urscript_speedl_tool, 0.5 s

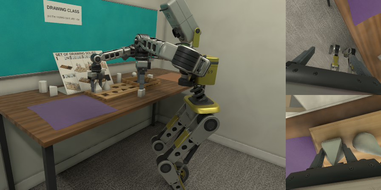R -299 397 1322, 0 100 0, 63 0 78, 53. L 1 251 967, 0 100 0, -11 0 99, 110. Base. Camera 437, 2 31 95, 100 -5 0

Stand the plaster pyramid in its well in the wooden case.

speedl(in_tool([0.000, 0.000, 0.008, 0.00, 0.00, 0.00]), a=5) # right
rq_move(155) # right
speedl(in_tool([0.000, 0.000, 0.000, 0.00, 0.00, 0.00]), a=5) # left
rq_move(0) # left
set_base([0.000, 0.000, 0.000])
